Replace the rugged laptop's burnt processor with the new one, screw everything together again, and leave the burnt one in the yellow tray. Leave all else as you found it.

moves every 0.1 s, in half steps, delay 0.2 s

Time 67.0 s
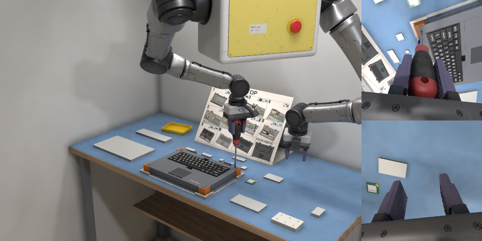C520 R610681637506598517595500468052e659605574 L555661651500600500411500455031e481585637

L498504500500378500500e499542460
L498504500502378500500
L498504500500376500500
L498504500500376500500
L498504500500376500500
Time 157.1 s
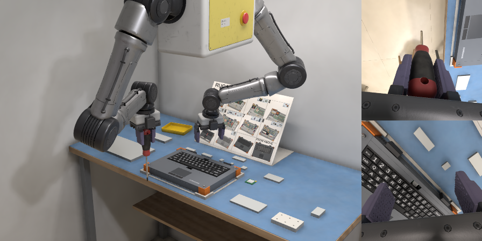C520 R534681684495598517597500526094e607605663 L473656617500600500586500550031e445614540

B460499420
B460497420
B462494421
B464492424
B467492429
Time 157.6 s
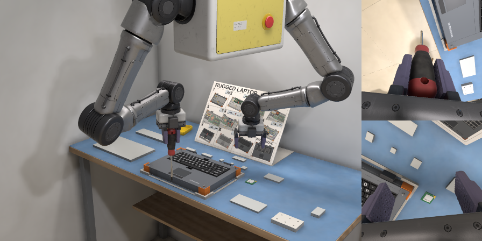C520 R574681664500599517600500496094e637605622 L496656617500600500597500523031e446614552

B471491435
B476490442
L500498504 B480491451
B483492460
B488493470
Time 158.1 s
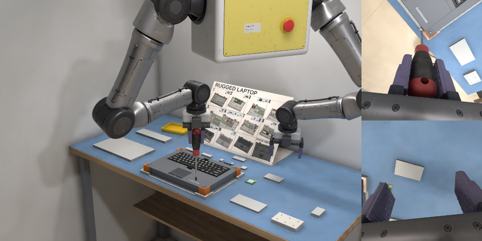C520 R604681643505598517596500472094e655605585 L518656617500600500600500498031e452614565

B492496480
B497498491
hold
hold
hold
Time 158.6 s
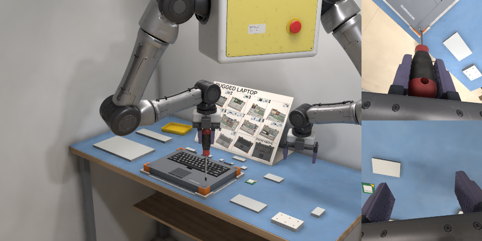C520 R613682635506599516594500465094e660605570 L525656616500600500600500490031e457614571

hold
hold
L496510497500496500500
L489518493500492500500
L491514493
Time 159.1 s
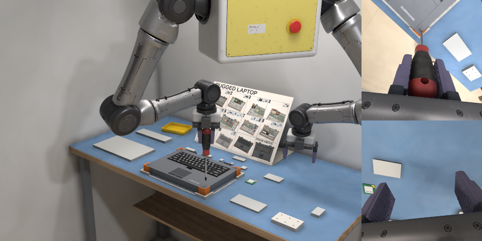C520 R613681635506598516594500465094e660605571 L525656617500600500600500491031e457614571

L496506498
L500502500
L500502500
hold
hold
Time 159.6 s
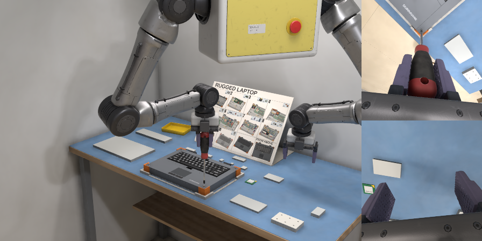C520 R613681635506598516594500465094e660605571 L523659616500600500600500494031e456613569

L502500500
L502504500
L500510500
L500512500500498500500
L500508500500490500500
L502504500500476500500
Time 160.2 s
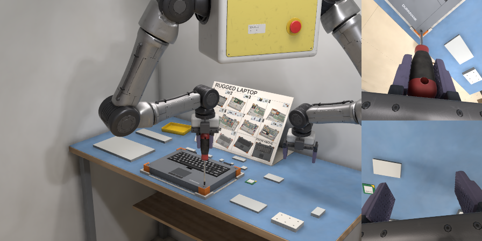C520 R613681635506598516594500465094e660605571 L523660615500600500600500494031e456613569

L500504500500442500500
L500504498502406500500
L500504498502390500500e551518435
L498504498502386498500
R500500502 L498504500500386498500
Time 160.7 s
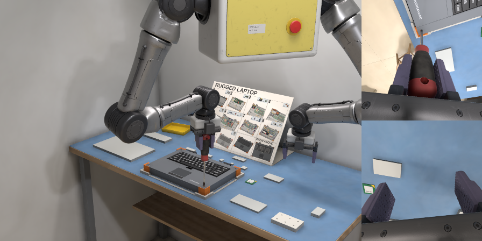C520 R613681635506598516594500465094e660605571 L523661615499600500590501544031e462616562

L500504500500386500500e575514439
L502504500500386500500
L500504498502386498500
L500504498502386498500e594500446
L500504498500394498500
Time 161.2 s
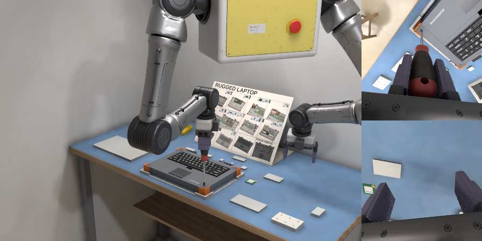C520 R613682635506598516594500465094e660605571 L523661616499600500508500600031e481620546

L500504500500432498500
L502504498
hold
hold
hold
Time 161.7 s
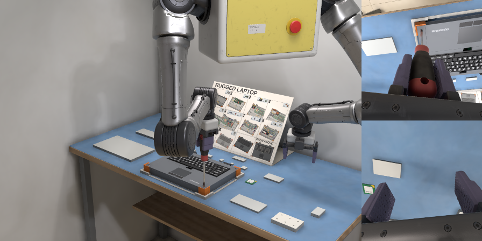C520 R613681635506598516594500465094e660605571 L523661615500600500449500586031e499620537

L500494500500508500500
L500486500500520498500
L500486502500554498500e444504523
L500490502500588500500e414504539
L498494502500604500500e405500548
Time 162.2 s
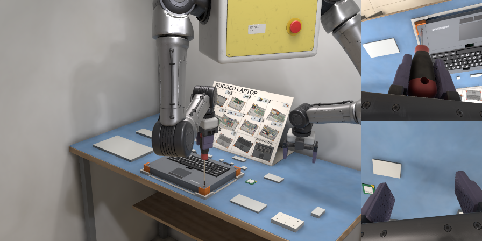C520 R613681635506598516594500465094e660605571 L523659615500600500460500591031e498620538

L500494502498608500500
L500496500498606500500
L500496500500606500500e422488558
L500496500500606498500
L500498502498606498500
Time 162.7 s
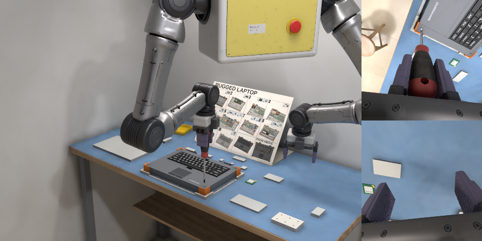C520 R613681635506598516594500465094e660605571 L523658615500600500551500586031e475619550

L502500502498606500500
L502500500500608500500e445478565
L500498500500606500500
L498500500500606500500
L500502500498606500500
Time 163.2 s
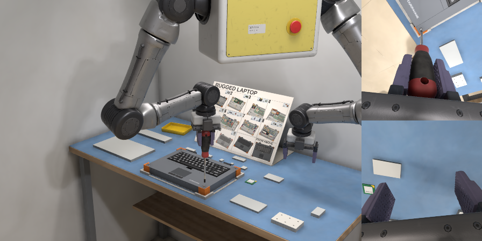C520 R613681635506598516594500465094e660605571 L524657615500600500600500504031e459615566

L500504500498606500500
L500506500500606500500
L500506498500600500500e475470559
L500504500498562500500
hold
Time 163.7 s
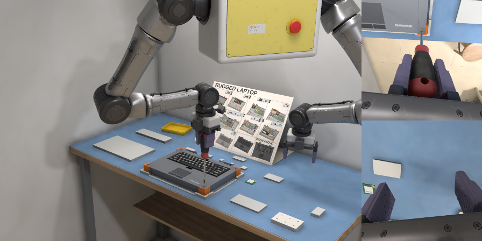C520 R613681635506598516594500465094e660605571 L523658615500600501559501419031e449608582

hold
L500500498500500500500
hold
L500500500
L500506500
L500514500500498500500
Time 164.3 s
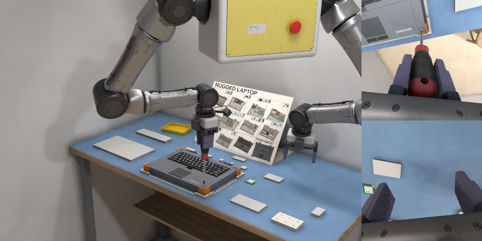C520 R613681635506598516594500465094e660605571 L523659615500600500543500410031e447605587

L500512500500490500500
L500506502500476500500
L500502500500442500500
L500502500502410500500
L500502500502396500500
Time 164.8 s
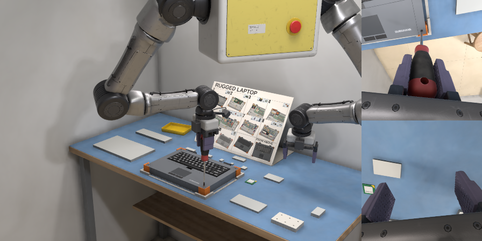C520 R613681635506598516594500465094e660605571 L523661615500600500550500414031e448606585

L498502500502392500500
L498502500500390498500e533524440
L500502500500390500500
L500502500500392500500
L500502500502392500500
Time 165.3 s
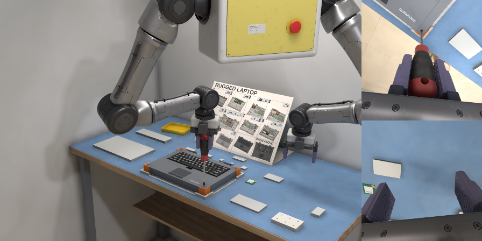C520 R613681635506598516594500465094e660605571 L523661615500600500599500487031e455613570

L500502498502392500500e555516437
L500502498500392500500
L500502500500392500500
L500502500500392500500e574512443
L500502498502392500500
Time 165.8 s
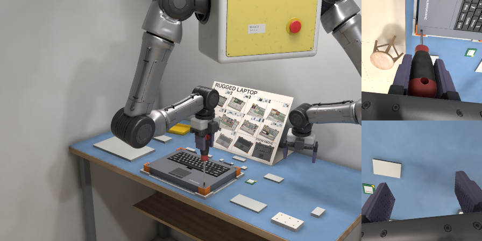C520 R613681635506598516594500465094e660605571 L523661615500600500564500577031e470618554

L500504498502400500500
L500504498500436500500
Le515500492
hold
hold
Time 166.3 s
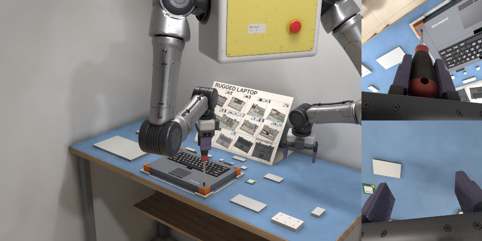C520 R613681635506598516594500465094e660605571 L523661615500600500483500599031e489620541

R488502487502496500500 L502490500500506500500
R473506473504490500500 L500474500500512500500
R448510454508484499500 L492452501500512500500
R432514440510478499500 L478442505500508500500
R419516427512472499500 L441454513e461498513
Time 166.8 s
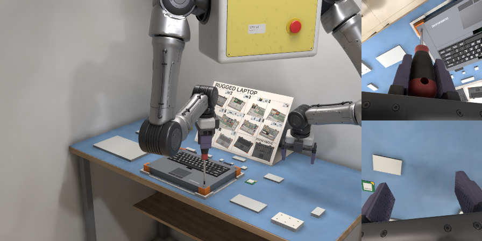C520 R611682633506598518595500468094e659605569 L523658615500600500485500599031e488620542

R416516423512470499500 L406478521e437492512
R412516424512472499500 L381492529e425486509
R414518424512472499500 L373498529e422480507
R417516427512472499500 L370500528e424478507
R423514433512474499500 L374498527e431476508
